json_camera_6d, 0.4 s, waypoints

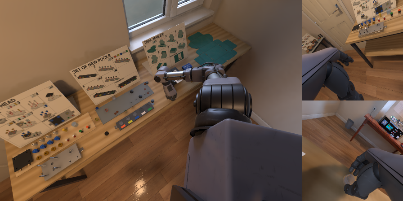R 154 -34 957, 0 45 89, 58 73 -37, 31, tips 15 24 124, 23 70 125, 5 69 125, -11 40 66, -27 38 59. L -233 591 463, 0 45 89, 97 22 -11, 96, tips 15 12 123, 26 -105 124, 5 -106 125, -16 -106 122, -40 -102 103. Base. Camera 865, 0 -45 -89
{"right": {"position": [0.154, -0.034, 0.957], "rotation": [0.817, -0.514, 0.260, 0.576, 0.730, -0.368], "gripper": 0.031, "thumb": [0.015, 0.024, 0.124], "index": [0.023, 0.070, 0.125], "middle": [0.005, 0.069, 0.125], "ring": [-0.011, 0.040, 0.066], "little": [-0.027, 0.038, 0.059]}, "left": {"position": [-0.233, 0.591, 0.463], "rotation": [0.250, -0.866, 0.433, 0.968, 0.224, -0.112], "gripper": 0.096, "thumb": [0.015, 0.012, 0.123], "index": [0.026, -0.105, 0.124], "middle": [0.005, -0.106, 0.125], "ring": [-0.016, -0.106, 0.122], "little": [-0.040, -0.102, 0.103]}, "base": [0.000, 0.000, 0.000]}

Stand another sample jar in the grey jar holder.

{"right": {"position": [0.154, -0.033, 0.960], "rotation": [0.817, -0.516, 0.257, 0.576, 0.731, -0.366], "gripper": 0.027, "thumb": [0.015, 0.026, 0.124], "index": [0.023, 0.067, 0.125], "middle": [0.005, 0.066, 0.125], "ring": [-0.011, 0.040, 0.065], "little": [-0.027, 0.038, 0.059]}, "left": {"position": [-0.233, 0.591, 0.463], "rotation": [0.250, -0.866, 0.432, 0.968, 0.224, -0.112], "gripper": 0.096, "thumb": [0.015, 0.012, 0.123], "index": [0.026, -0.105, 0.124], "middle": [0.005, -0.106, 0.125], "ring": [-0.016, -0.106, 0.122], "little": [-0.040, -0.102, 0.103]}, "base": [0.000, 0.000, 0.000]}
